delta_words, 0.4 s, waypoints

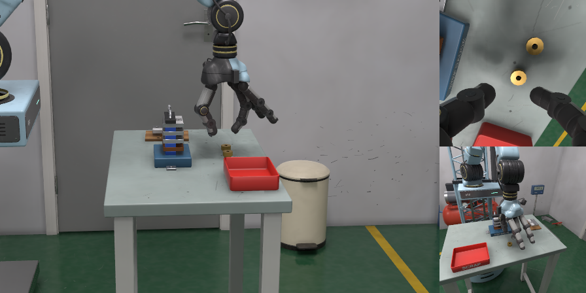R 17 450 1788, 1 100 0, 90 -1 44, 40, tips 0 -33 176, 30 124 157, 0 31 178, -30 124 157. Camera 533, 0 27 96, 100 -1 0

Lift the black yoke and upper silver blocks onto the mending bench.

R left 127 up 108 near 30 cw 20 open 1t500499500i500500500m500500500r500500500
